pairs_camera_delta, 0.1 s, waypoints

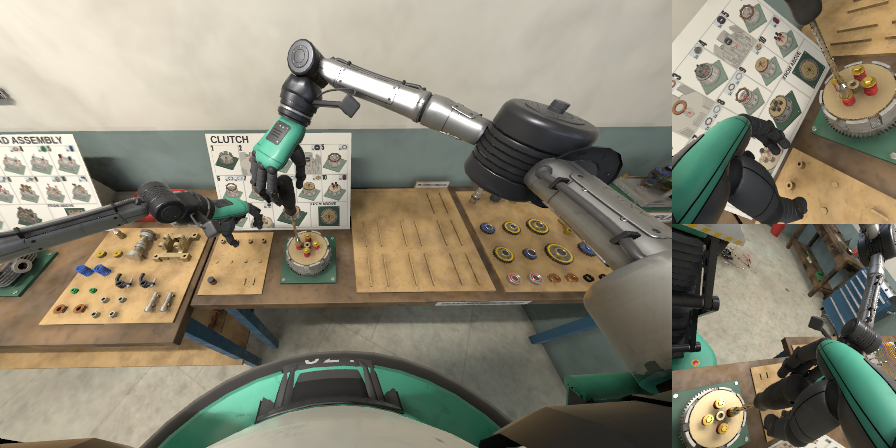R -99 -68 466, 0 62 79, -66 59 -46, 45, tips 15 17 124, 21 77 126, 4 77 126, -13 77 122, -28 79 109. L -239 25 599, 0 64 77, -56 64 -53, 60, tips 15 -9 124, 23 -84 126, 6 -84 125, -10 -41 66, -21 -39 59. Base. Head -3 51. Camera 596, 0 -62 -78

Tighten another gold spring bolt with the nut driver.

R: position x=+0 y=+1 z=+0 rotation rx=-0.3 ry=-10.6 rz=-14.4 grip=-9 thumb thumb_x=+1 thumb_y=+5 thumb_z=+1 index index_x=-1 index_y=-4 index_z=+0 middle middle_x=+1 middle_y=-5 middle_z=+0 ring ring_x=+0 ring_y=-4 ring_z=+0 little little_x=+1 little_y=-4 little_z=+0 | L: position x=+0 y=+0 z=-1 rotation rx=+0.0 ry=+0.1 rz=+0.0 grip=-1 thumb thumb_x=+0 thumb_y=+0 thumb_z=+0 index index_x=+0 index_y=+0 index_z=+0 middle middle_x=+0 middle_y=+0 middle_z=+0 ring ring_x=+0 ring_y=+0 ring_z=+0 little little_x=+0 little_y=+0 little_z=+0 | base forward=+0 left=+0 turn_left=+0.0 | head pan=-0.1 tilt=-0.1
